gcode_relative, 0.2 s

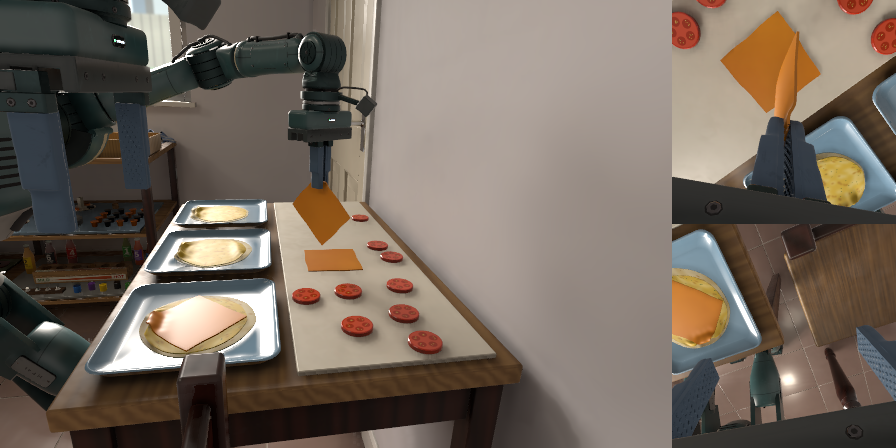R 384 -290 232, -1 0 -100, 0 -100 0, 110. L 554 102 160, 0 0 -100, -70 -72 0, 3. Base. Camera 546 -599 310, 5 95 -31, 100 -4 3

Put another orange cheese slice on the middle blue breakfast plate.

T2 G91 G1 X-23.6 Y10.8 Z0.8 A0.0 B0.3 C-8.0 S0.3
